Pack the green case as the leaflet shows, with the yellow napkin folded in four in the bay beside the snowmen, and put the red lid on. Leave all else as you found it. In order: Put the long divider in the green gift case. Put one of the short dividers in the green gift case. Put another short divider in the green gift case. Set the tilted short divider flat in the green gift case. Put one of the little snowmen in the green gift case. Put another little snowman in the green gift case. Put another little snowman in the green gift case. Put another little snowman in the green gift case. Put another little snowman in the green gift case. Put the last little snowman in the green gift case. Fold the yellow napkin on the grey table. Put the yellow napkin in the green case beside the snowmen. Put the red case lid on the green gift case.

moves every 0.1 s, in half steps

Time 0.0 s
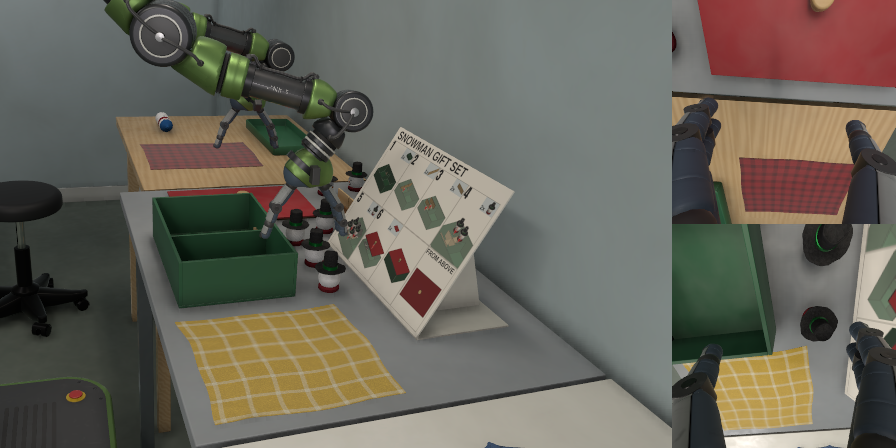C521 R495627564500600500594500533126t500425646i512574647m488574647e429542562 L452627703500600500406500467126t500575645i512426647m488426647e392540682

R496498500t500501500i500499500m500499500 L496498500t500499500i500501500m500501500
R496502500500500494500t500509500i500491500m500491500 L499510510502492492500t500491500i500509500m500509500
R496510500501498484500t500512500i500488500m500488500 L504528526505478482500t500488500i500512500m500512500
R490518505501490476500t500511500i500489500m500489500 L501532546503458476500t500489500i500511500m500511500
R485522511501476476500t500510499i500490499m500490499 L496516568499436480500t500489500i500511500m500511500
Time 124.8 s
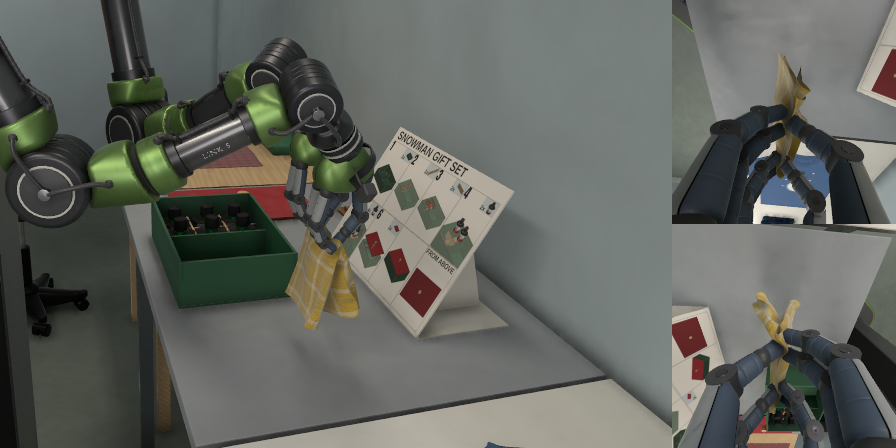C521 R508602496493599510414499450000t500492645i512507645m488504647e415579472 L501601513502599487593503536000t500510645i512495646m488496648e421585561

R610454532 L608458536
R614466533 L612470538
R616474535 L616480539
R614482533 L614486537
R604486530 L604490534
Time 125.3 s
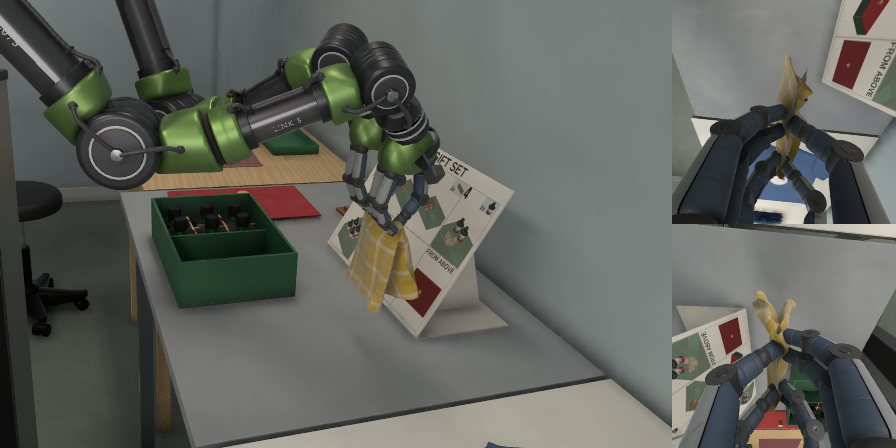C521 R530597502492599510414498450000t500492645i512507645m488504647e435566476 L523596520501599487593504536000t500510645i512495646m488496648e437580557

R586490525 L586494529
R555492515 L557496521
hold
hold
R500496498
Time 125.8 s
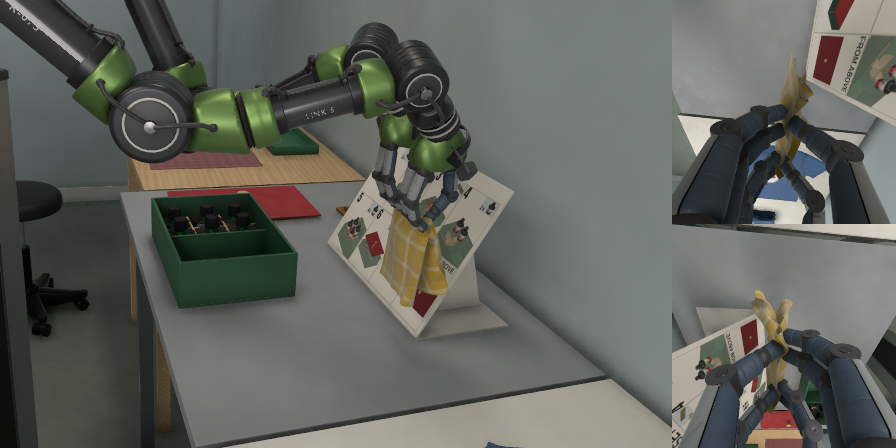C521 R540596505493599510414499450000t500492645i512507645m488504647e444557478 L533595523501599487593503536000t500510645i512495646m488496648e444577556

hold
hold
hold
L498502500 B497503500
R498496496 B490510500
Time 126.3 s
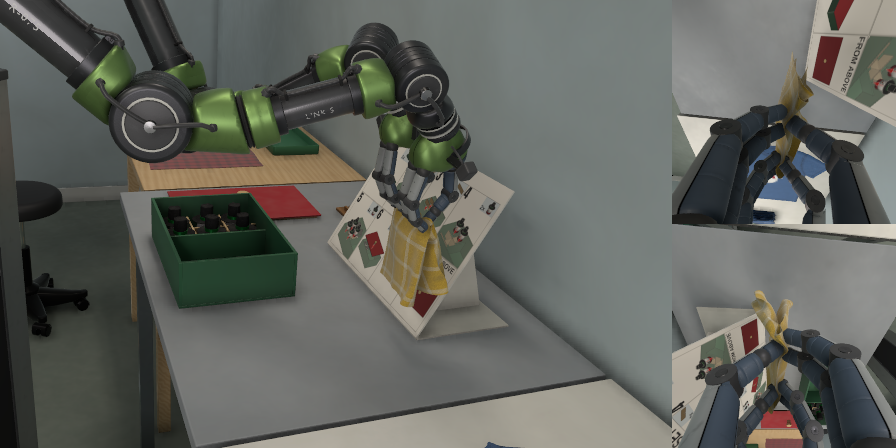C521 R540596506493599510414499450000t500492645i512507645m488504647e444557479 L533595524501599488593503536000t500510645i512495646m488496648e444577556

B481519500
B473527500
B466535500
B460541501
L498502506500500500500 B456545501
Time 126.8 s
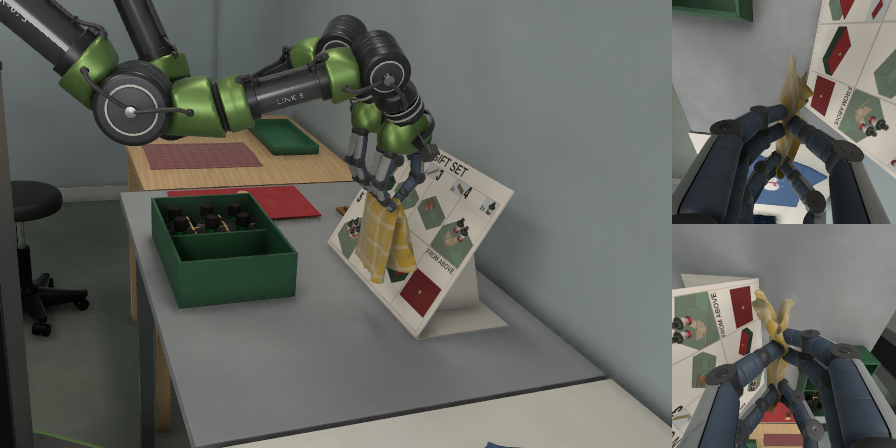C521 R528596527493599510414499449000t500492645i512507645m488504647e434557497 L521595545502599488593503536000t500510645i512495646m488496648e434577575

B454547501
L500502500 B453548500
B453548500
B455546501
B458542501
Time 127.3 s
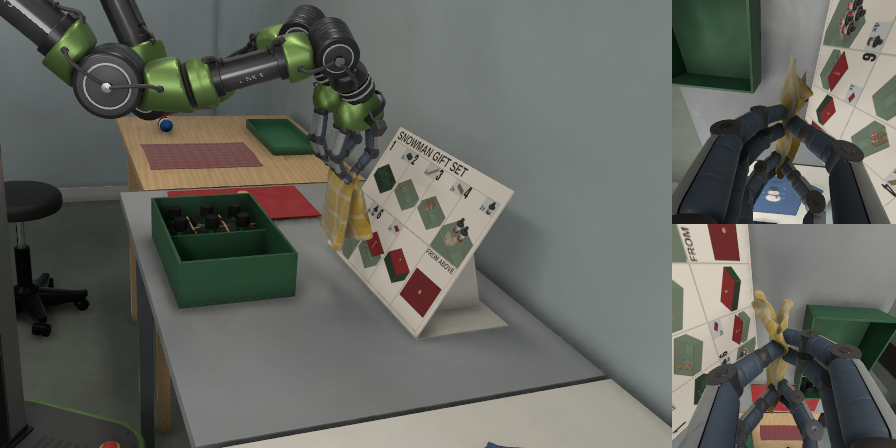C521 R511596558493599510414499449000t500492645i512507645m488504647e417557527 L504595576502599488593503536000t500510645i512495646m488496648e417577605

B464537501
B470531500
B478523500
B485514500
hold
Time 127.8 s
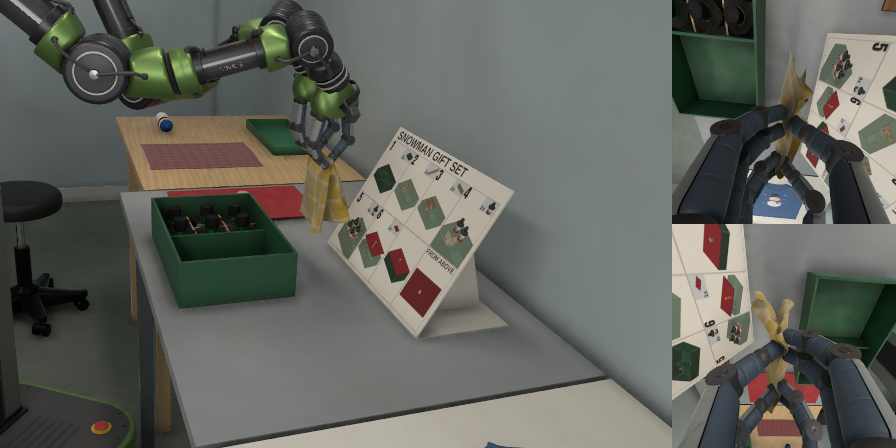C521 R502596574493599510414499449000t500492645i512507645m488504647e407557545 L495595592501599487593503536000t500510645i512495646m488496648e407577623

hold
hold
hold
hold
hold
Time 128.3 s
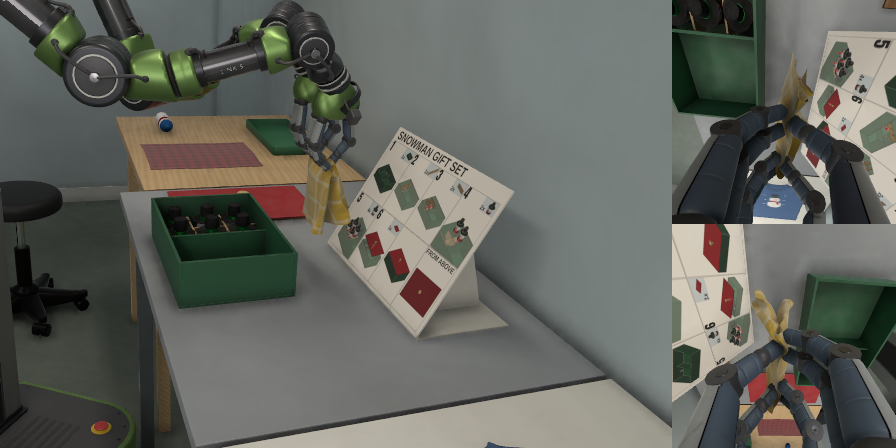C521 R503596573493599510414499449000t500492645i512507645m488504647e407557545 L496595590501599488593503536000t500510645i512495646m488496648e407577623

hold
hold
hold
hold
R498498498 L498498498
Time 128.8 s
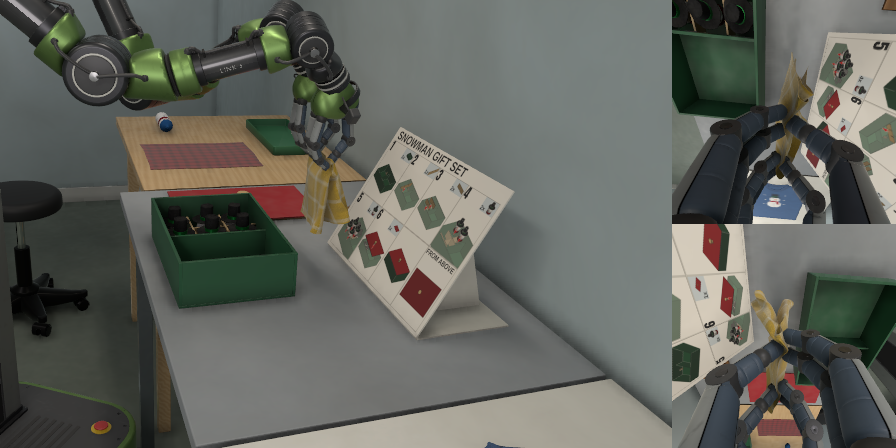C521 R502596573493599510414499449000t500492645i512507645m488504647e407557546 L496595591501599488593503536000t500510645i512495646m488496648e407577623

hold
hold
hold
hold
hold
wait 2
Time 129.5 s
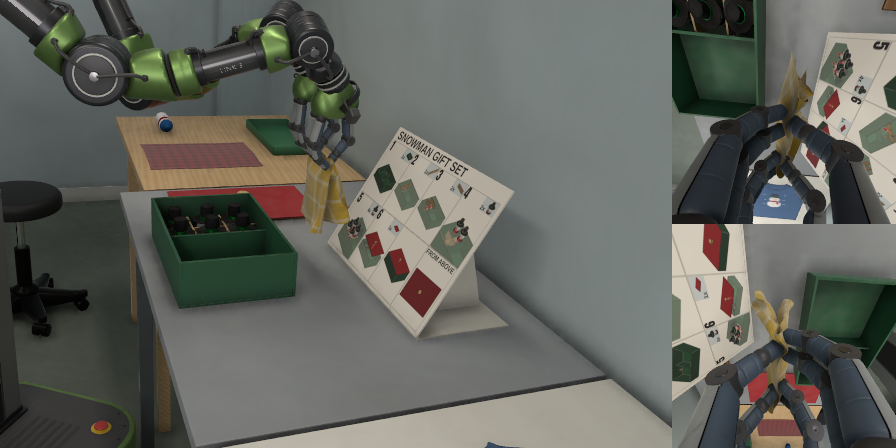C521 R502596573493599510414499449000t500492645i512507645m488504647e407557546 L496595591501599488593503536000t500510645i512495646m488496648e407577623

R492526494 L492530498
R487556491 L488560495
R483586487 L483588491500502500500
R479594483 L479598487
R465592478502500498500 L463596484500502498500
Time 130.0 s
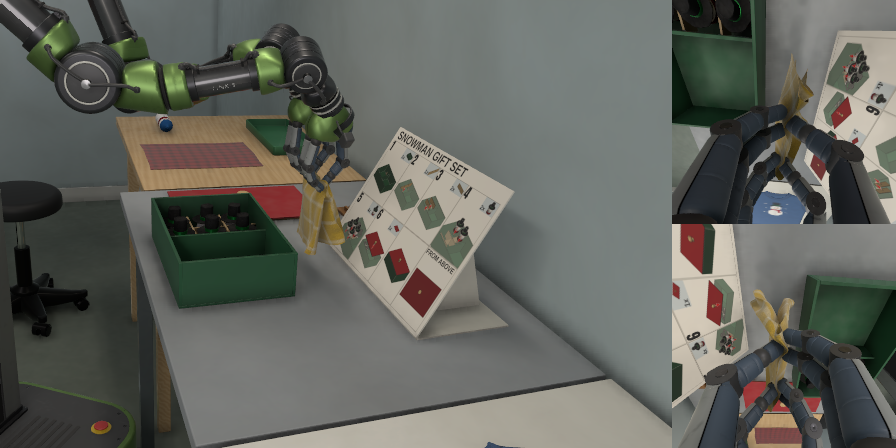C521 R500608572493599510414499449000t500492645i512507645m488504647e404560545 L494608589501599488593503536000t500510645i512495646m488496648e403579624

R446586473502500496500 L445590477502500496500
R428574468502500494500 L424578472502500494500
R414564465502500492500 L412566467502500494500
R406558461502500492500 L404558464502500492500
R401556460504500492500 L402556464504500492500
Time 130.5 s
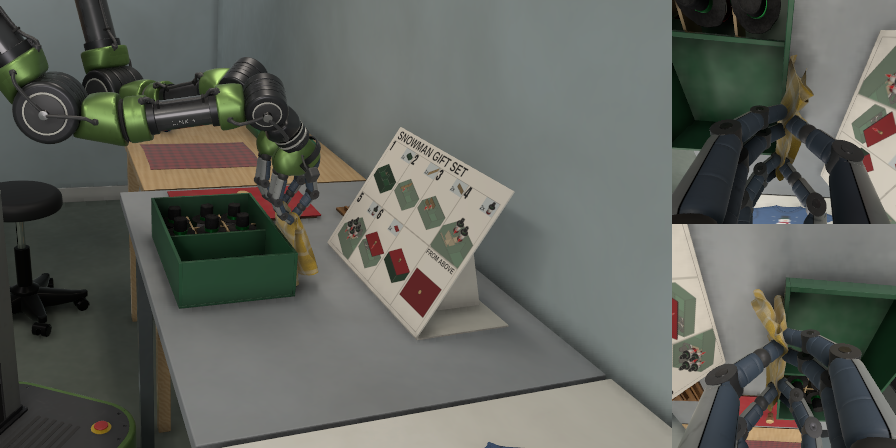C521 R486622566497599511414503449000t500492645i512507645m488504647e389573541 L479622583505599489594499535000t500510645i512495646m488496648e389584628

R406554461504500492500 L404554464504500492500
R408552463503500490500 L406552465503500490500
R412550465503500488500 L410552467503500490500
R414552465503500488500 L412554469505500488500
R420552469505500488500 L418554473505500488500
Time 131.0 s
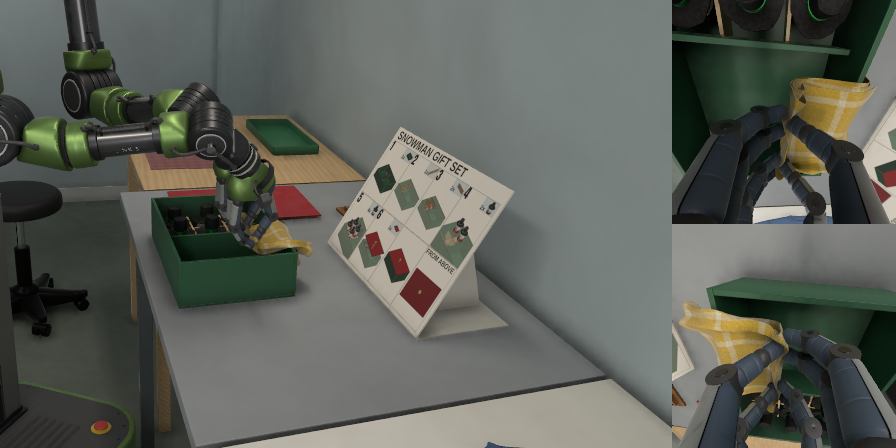C521 R469633559504599514414510450000t500492645i512506645m488504647e367583537 L462633577512599492593491535000t500510645i512495646m488496648e376587633

R426554470505500490500 L424556474505500490500
R438558476504500492500 L437560478504500492500
R451562479502500494500 L449564483502500494500
R463562484 L461564488
R471560488i500489494m500481490 L469560492500500500500i500514493m500519490
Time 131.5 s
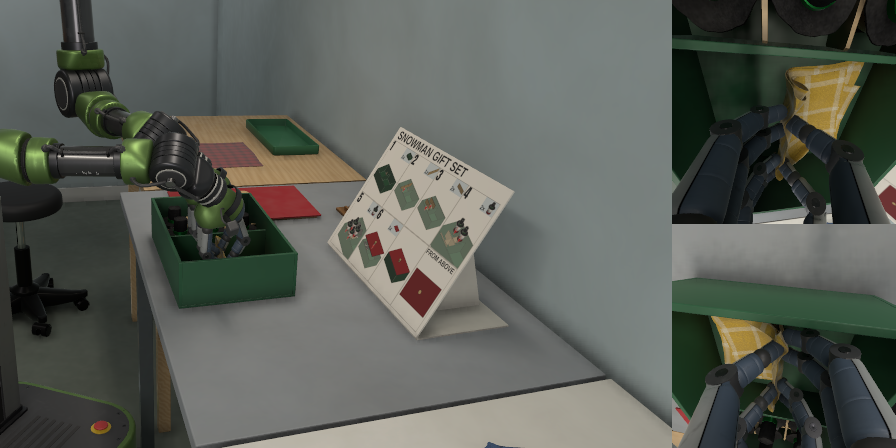C521 R458645555508598516415515450000t500492645i512506645m488504647e353587535 L452644573517598494593486535000t500510645i512495646m488496648e371588636

R477546491496500506500t500512494i500495497m500490494 L476548495496500508500t500486493i500507496m500510493
R482530493493500514500t500496499i500507500m500506498 L480532495493500516500t500502498i500493500m500494498
R486516493489500523500t500485501i500515502m500518499 L482518497489500525500t500513500i500484501m500483499
R488508495490500527500t500483502i500516502m500519500 L484510497490500529500t500516501i500482501m500481499
R488506497488500531500t500485502 L486506495488500531500i500486501
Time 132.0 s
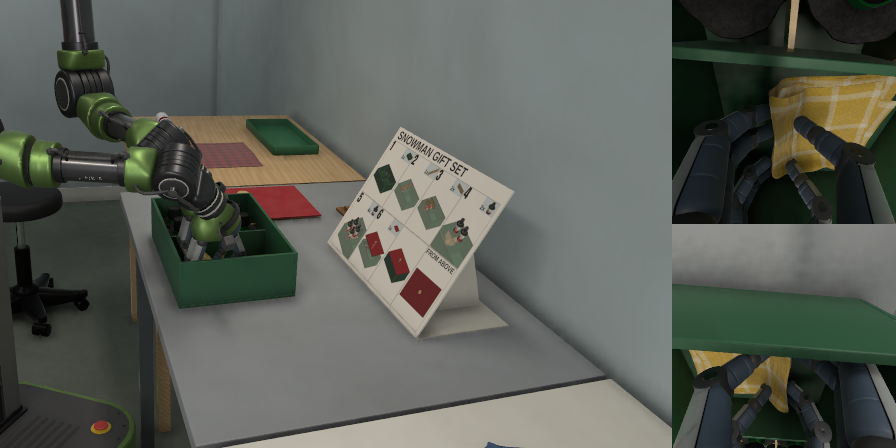C521 R455650553497599511414503449023t500479646i512520646m488519647e355586535 L448650572505599489594499535023t500521645i512481646m488481646e371588636

R486504497488500531500t500494500i500505500m500507500 L486506495488500531500t500505500i500494500m500492500
R486504497488500531500t500499500m500502500 L486506495488500531500t500501500m500498500
R486504497488500529500 L486504495490500529500
R490502497491500521500 L490502497491500521500
hold
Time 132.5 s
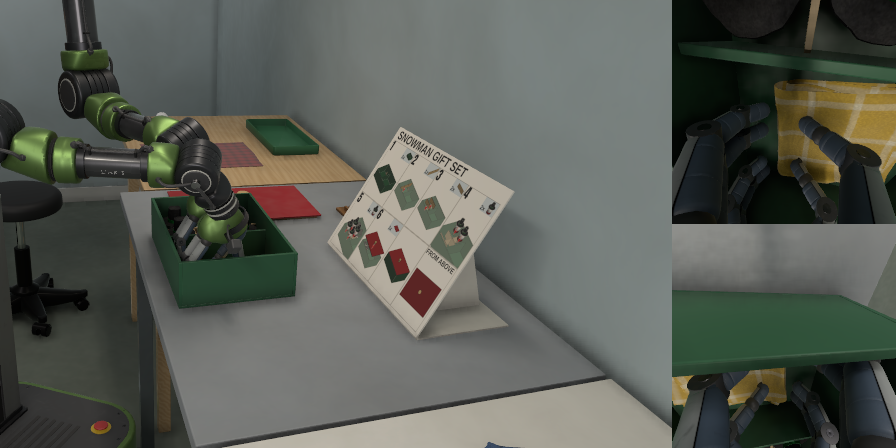C521 R452651552478598504415483450030t500476646i512523646m488523647e363584536 L445651570487597482592519535030t500524645i512477646m488477646e374587634

hold
hold
hold
R498464500 L498462500
R496428498 L498424504500498500500
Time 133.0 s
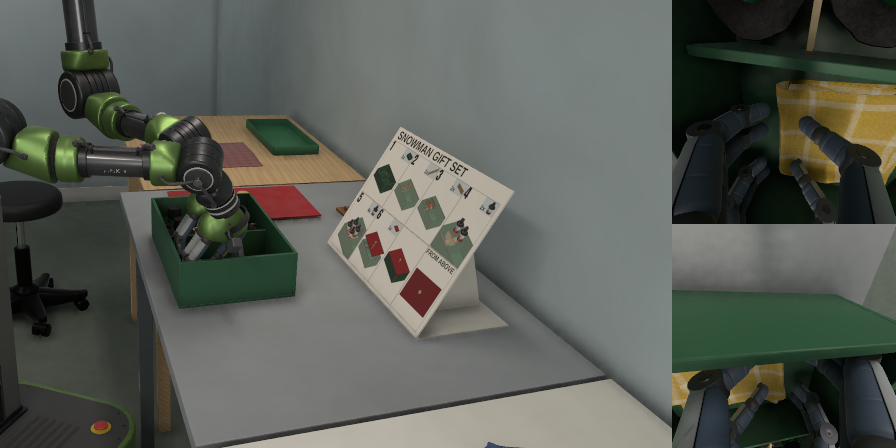C521 R452649552477597504415482450029t500476646i512523646m488523647e364584536 L445649570485597481592520535030t500524645i512477646m488477646e374587634

R489388485500500494500 L501384522502490498500
R478370467497500488500 L501370548504482498500
R462370440497500478500 L503378584506468498500
R451386421496500470500 L505400616508458498500t500505500i500495500m500495500
R447414415494500468500 L508430642510448497500t500508500i500491500m500492500
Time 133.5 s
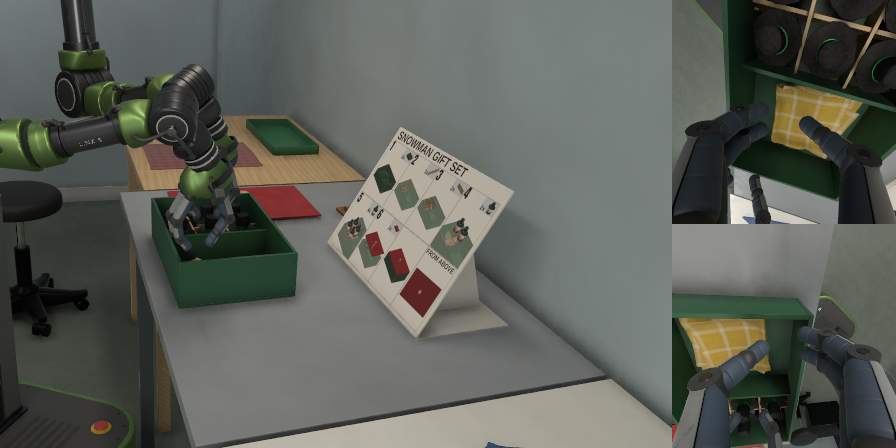C521 R447626543490599502414492450029t500476646i512523646m488523647e355586535 L446627583490598482585518550034t500526645i512475646m488475646e372588637

R453442423494500472500 L509456658510442497500i500492500
R467468448495500480500 L512478664512438497500
R482484471 L512490668512436497500t500502500
L512498670514436497500
L512500670514436499500
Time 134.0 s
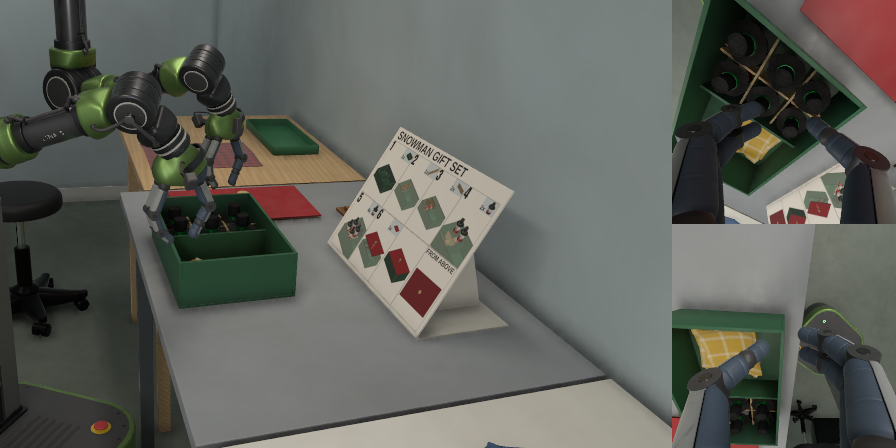C521 R443620534501600500413500450029t500476646i512523646m488523647e344588534 L449623615499599486557512581046t500532645i512469646m488469646e364588643

L512502670514436499500
L512500670514436501500
L512500670514436503500
L512502670514436503500
L512506666514436505500
